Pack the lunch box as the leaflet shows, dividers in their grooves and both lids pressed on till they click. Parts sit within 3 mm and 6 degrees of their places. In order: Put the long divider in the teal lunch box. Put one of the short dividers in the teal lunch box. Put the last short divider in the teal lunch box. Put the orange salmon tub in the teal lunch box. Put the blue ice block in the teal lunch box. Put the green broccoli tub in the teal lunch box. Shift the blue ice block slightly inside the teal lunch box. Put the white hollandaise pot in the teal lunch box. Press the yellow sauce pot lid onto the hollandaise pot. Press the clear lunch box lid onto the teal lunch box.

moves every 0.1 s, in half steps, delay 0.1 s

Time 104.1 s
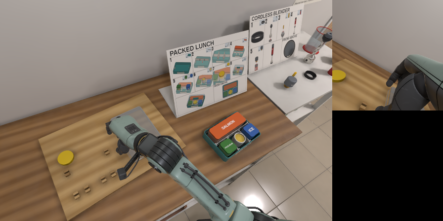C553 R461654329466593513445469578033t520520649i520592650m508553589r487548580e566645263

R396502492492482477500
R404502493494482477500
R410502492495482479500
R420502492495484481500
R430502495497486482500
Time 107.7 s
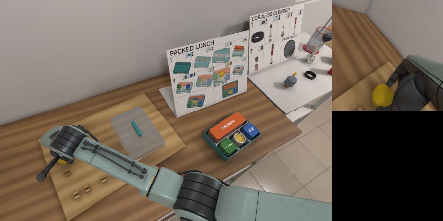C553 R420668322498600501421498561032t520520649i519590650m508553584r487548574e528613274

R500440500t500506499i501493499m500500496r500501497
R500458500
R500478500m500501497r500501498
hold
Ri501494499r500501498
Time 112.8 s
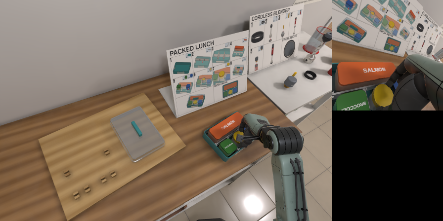C553 R589666345500600505520495598032t519520648i520589650m508554578r487550569e604654239

hold
hold
R500508500t501509499i501491499
R500512500t501519497i502482496m500500501r500500501
R500514500t502530494i504471493
R500516500t503532493i505470492m500500499r500501499
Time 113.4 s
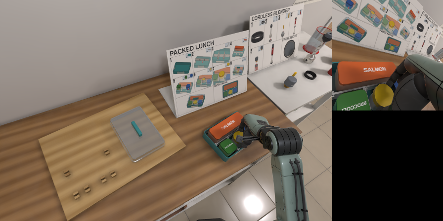C553 R589667345500600505520495598031t519520648i520588649m508554579r487550570e604653238

R500518500t503533493i505469492m500500498
R500518500t503533492m500500497r500501498
hold
R500516500
R500510500
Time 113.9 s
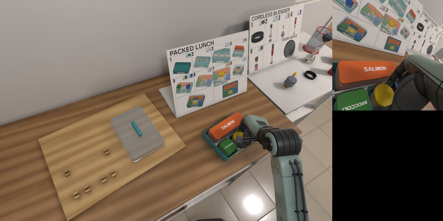C553 R589668345500600506521494598031t519521648i521588650m508554576r487551568e604653238

R500506500
R500500500
R500496500
hold
hold
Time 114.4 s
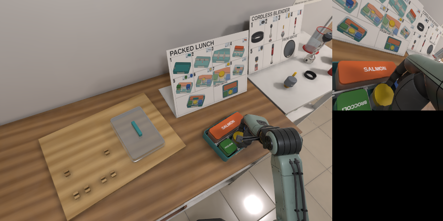C553 R589667345500600505520495598030t519521648i521588650m508554576r487551568e604654238

Rt502524495i502476494
Rt501508499i501492499
Rt500499500i501500500
Ri501501500
hold
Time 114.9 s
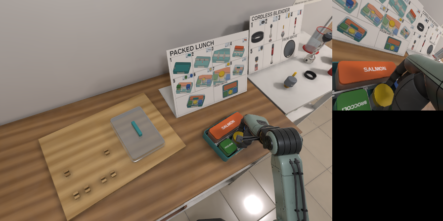C553 R590667345500600505520495598034t519519648i521590650m508554576r487551568e604654238

Rt500500499i500501500
Rt500498500i500502500
Rt500496500i499505500m500499504r500499503
Rm500499508r500498507
Rt501499501i499502500m500498509r500497508
Rm500500507r500499507
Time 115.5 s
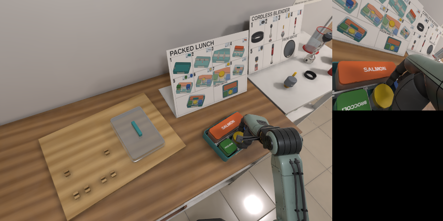C553 R589667345500600505520495598039t519516648i520595650m508552582r487550573e604654238

Rt500501500m500500505r500499505
Rt500501500m500501504r500500503
hold
hold
R500484500
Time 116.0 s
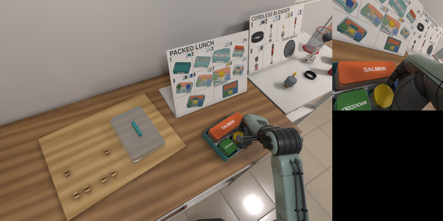C553 R589667345500600505520495598038t519517649i520595650m508553589r487548579e604654238

R498466500
R490448500503502504500
R479438497505506509500
R465454493513510516500
R450476492517514522500
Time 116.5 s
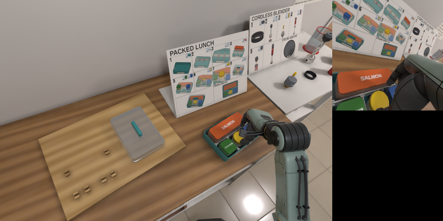C553 R586655345495599509524492597038t519517649i520595650m508553589r487548579e603654243

R440492491520514525500
R436498492522514525500
R428502491520516525500
R422504490518516526500
R416502491516518526500
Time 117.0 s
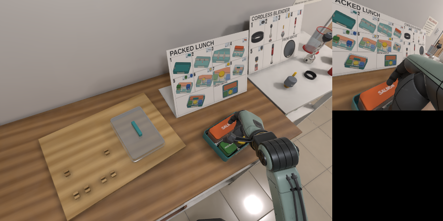C553 R567653343476592530541482589038t519517649i520595650m508553589r487548579e608653234

R410502492514518524500
R404502493508518523500
R401502491501520522500
R400500493497520521500
R398500494495520521500
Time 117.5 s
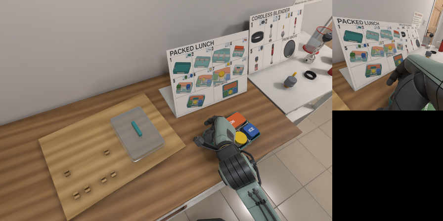C553 R540653341465583543561485578038t519517649i520595650m508553589r487548579e601654243

R398498494495520519500
R398498492496522515500
R396500492498522512500
R396500492498522510500
R401498491497522509500
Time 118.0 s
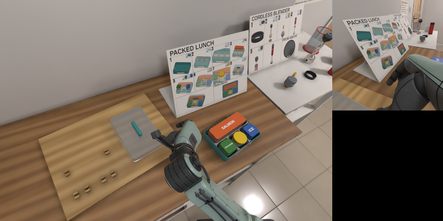C553 R511653339463578550578497563038t519517649i520595650m508553589r487548579e577649255

R410498492499520506500
R430498495501516504500
R455498497500510502500
R477498497
R494500499498500500500
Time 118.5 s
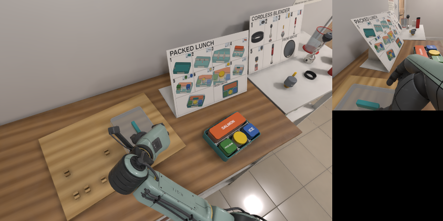C553 R492652337468577556587500550038t519517649i520595650m508553589r487548579e560643258

hold
R502500502
R500500502500500500500
hold
R499502504t500502500i499497500
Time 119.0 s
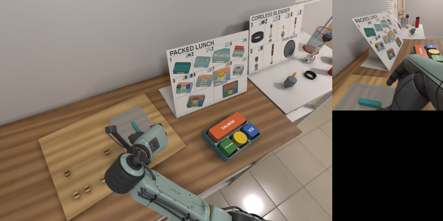C553 R492652337468577555587501549038t519517649i520595650m508553589r487548579e559642259

R494510515502500502500t500506500i499494500
R486520526507500503500t500509500i500491500
R478530540509500505500t500511500
R476538544507500507500t500504500i500494500
R479542538507500507500t500504500i500495500
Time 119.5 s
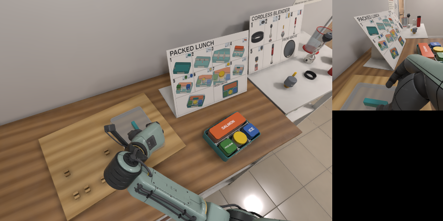C553 R488658345466573559587501549023t519527649i520586650m508553589r487548579e558641261

R486540526t500501499i500497499
R494532511502500502500t501511498i502489498m500500498r500500498
R498522500t500502500i500499500m500500501r500500501
R500512498t500504499i500496499m500500499r500500501
Rt500497501i499504501m500500501
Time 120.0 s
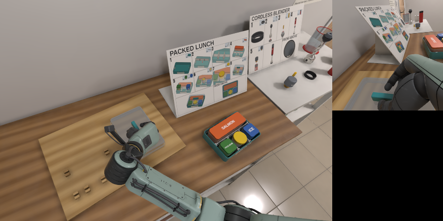C553 R485666349465571561587501549014t520533648i521579649m508552589r487548579e558641262

hold
hold
Rt500502500i500498500
Rt500506500i501495500
hold
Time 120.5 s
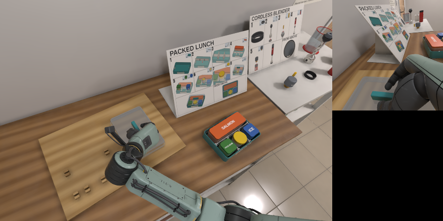C553 R485666349465571561587501549013t520534649i521579650m508552589r487548580e558641262

Rt499505500i500495500
Rt500504500i500495500
Rt499504500i500495500
Rt500505500i501495500
Rt500499500i501495500
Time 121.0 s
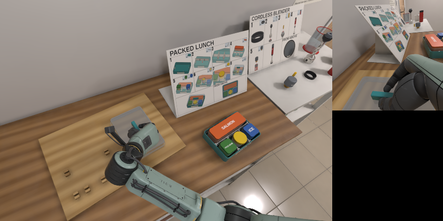C553 R485666349464571561587501549003t520539649i521571650m508552589r487548580e558641262

Rt500499500i501495500
Rt500507498i500495498r500500499
Rt501515496i502489496m500500497r500500497
Rt501519494i502486494m500500496r500500496
R500494500t501513496i502490496r500500496
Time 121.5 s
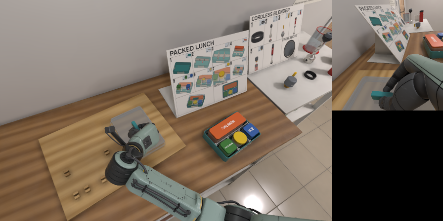C553 R485666349465571561587501549000t520541649i522569650m508553587r487549577e558641262

R500478500t500508498i501493498m500500496r500500497
R500458500m500500496r500500497
R500440500m500500496r500500497
R500432500t502510497i502490496m500500496r500501497
R500442500t502512497i502488496m500500496r500501497
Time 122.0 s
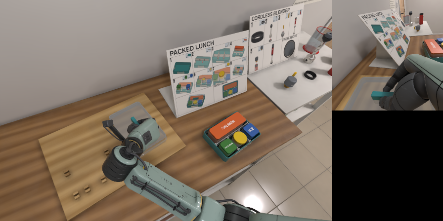C553 R485654349464571561587501549001t519541649i522569650m508553581r487549572e556640263

R500464500t502514496i502486495m500500497r500501497
R500484500t502516495i502485495m500501497r500501497
Rt503517494i503483493r500501498
Rt503518494i503482493m500501498r500502499
hold
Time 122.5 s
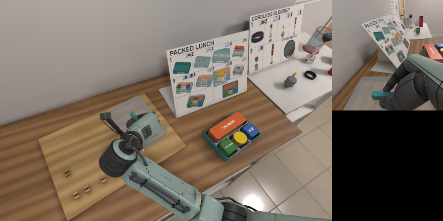C553 R485650349465571561587501549001t519542648i522569650m508554576r487551568e554639263

R506500501500498500500
R518498501500492500500
R535500503500486500500
R557500503500478502500
R571500503500470502500
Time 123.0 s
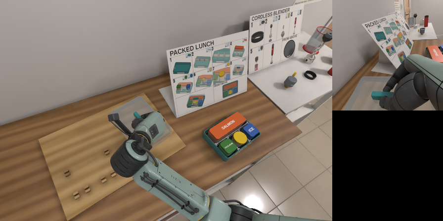C553 R492650350458571556581502558001t519542648i522569650m508554576r487552568e564644261

R580498504500466502500
R583498503500466500500
R584500505500466500500
R582500506500466502500
R580498504500466502500
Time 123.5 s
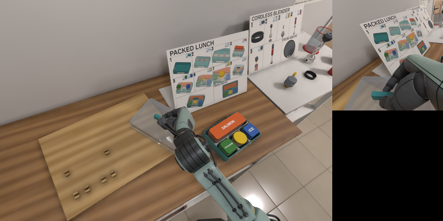C553 R514650350441571538557503582001t519542648i522569650m508554576r487552568e590652253

R578498504500468500500
R574500505500470500500
R569500503500472500500
R565500504500472500500
R563500504500472500500
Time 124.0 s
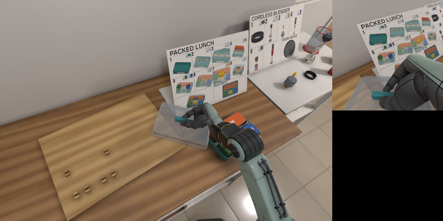C553 R534650351432571519530504595001t519542648i522569650m508554576r487552568e602654244

R563500504500474500500t504519494
R563500504500474500500
R563500504500472500500
R566500506500470500500
R568498508500470500500
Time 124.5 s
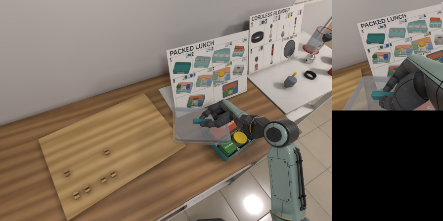C553 R552650351429571500503503600001t519542649i522569650m508554576r487552568e602654246

R572500507498468500500
R576500507498466498500
R578500506498464498500
R578498506498464498500
R576498505498466498500
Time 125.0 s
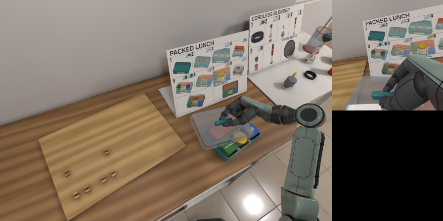C553 R573650352433570477471504596001t519542649i522569650m508554576r487552568e607651263

R570500505498468498500
R551506504498474498500
R529514504498484498500
R512514502
R502506500500498498500
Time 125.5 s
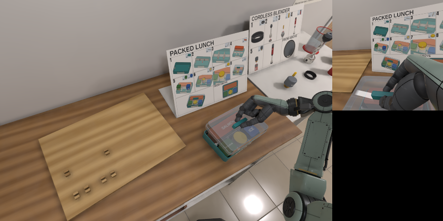C553 R585652352439570464454505588001t519542649i522569650m508554576r487552568e613648273

hold
hold
R500500500500498500500
R498506500500496500500
R496514501502496500500
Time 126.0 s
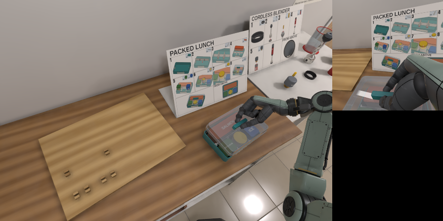C553 R585653352440571463452505587001t519542649i522569650m508554576r487552568e613648274

R496518501
R500518500500498500500
R500520500
R500524500
R500524498
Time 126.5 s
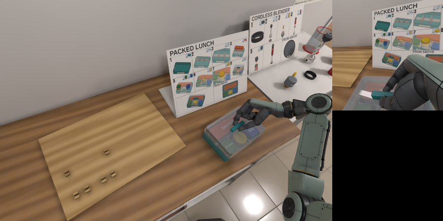C553 R585659352441571462450505587001t519542649i522569650m508554576r487552568e613649272

R500518498
R500508500
hold
R502500500
hold
R500500500t505522492i504480492
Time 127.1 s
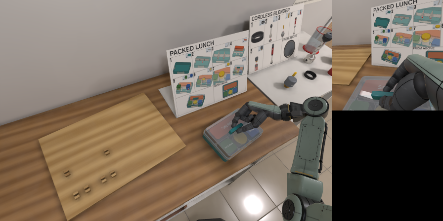C553 R585661352441571462450504587001t520542649i522569650m508554576r487552568e612649271

R498502500t505529488i505473488
R498506498t505530487i505472487
R498508498t504531487i504471487
R498510498
R496514499t505530487i505472487
R495516497
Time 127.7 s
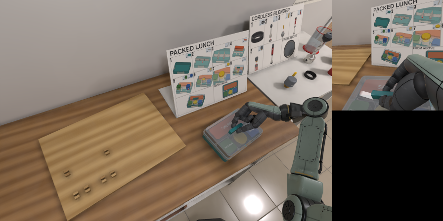C553 R585662352440571463450504587000t521543648i523569650m508554576r487552568e612649271

hold
Rt503530488i506471487
R498508498
R500504498
R500500500
R502496500
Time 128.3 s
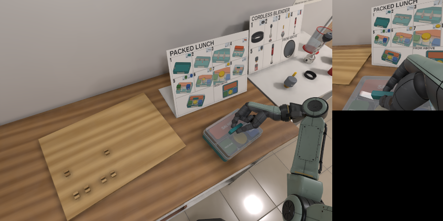C553 R585662352440571462450504587000t520542648i522569650m508554576r487552568e612649271

R502494500
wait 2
R502496502t502516495i503484494
Rt501500500i500499500
Rt500499500i500501500
hold
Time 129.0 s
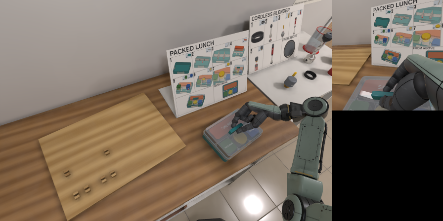C553 R585661352441571462450504587002t519541649i521570650m508554576r487552568e612649272

Rt500500499i500500499
Ri500501500
Rt500496500i499504500m500500501r500500501
Rt501491500i499509500m500501504r500498505
Rt501490501i499510500m500498508r500497508
Rm500496507r500497508
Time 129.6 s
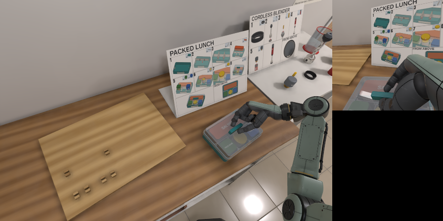C553 R585661352441571462450504587013t519534648i521578650m508554579r487550571e612649272

Rt500497500m500499507r500499506
Rm500501506
Rr500500502
hold
R500494500
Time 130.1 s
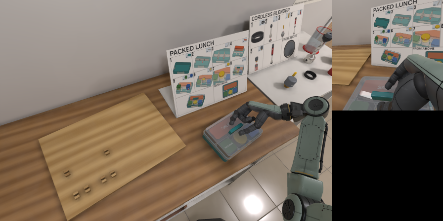C553 R585661352441571462450504587019t520530648i520583650m508553589r487549579e612649272

R500482500
R500466500
R500450500
R500440500
R500436500
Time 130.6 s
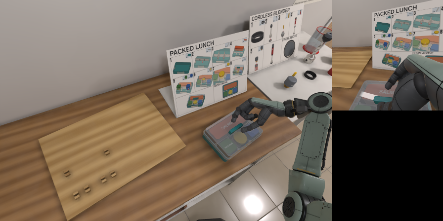C553 R585652352441571462451504587019t520529648i520583650m508553589r487548579e614648275

R500446500
R498462500
R498478500
R500492500
hold
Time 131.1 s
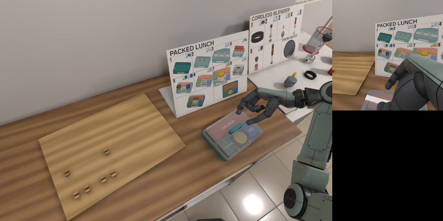C553 R585641352441571462450504587019t520529648i520583650m508553589r487548579e615646279

hold
hold
hold
hold
hold
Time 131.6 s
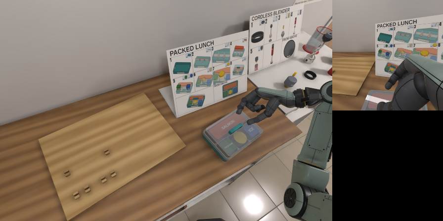C553 R585641352441571462450505587019t520529648i520583650m508553589r487548579e615646279

hold
hold
hold
hold
hold
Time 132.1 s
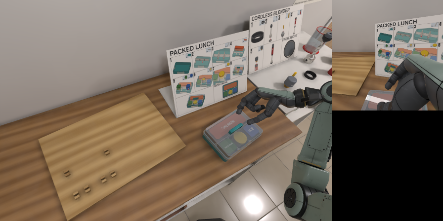C553 R585641352441571462450505587019t520529648i520583650m508553589r487548579e615646279

done
